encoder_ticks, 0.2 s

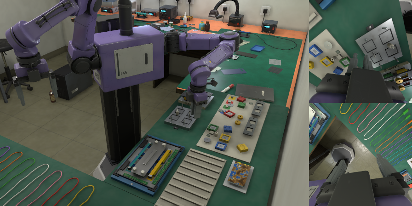R joints 165 -15 -51 105 49 -93 -26, 365 -459 1090, 0 0 -100, 0 -100 0, 94. L joints 100 48 81 115 -52 -104 0, 444 146 869, -1 0 -100, -99 15 1, 21. Torso joints 652. Base. Camera 1260 -489 1563, -75 40 -53, 47 88 -1
3928,1882,1466,3237,2606,985,1750,94,3180,2590,2974,3354,1457,867,2053,21,652,0,0,2048

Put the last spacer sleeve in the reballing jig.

3926,1882,1466,3239,2606,989,1748,94,3099,2561,3039,3206,1426,831,1663,21,654,0,0,2048
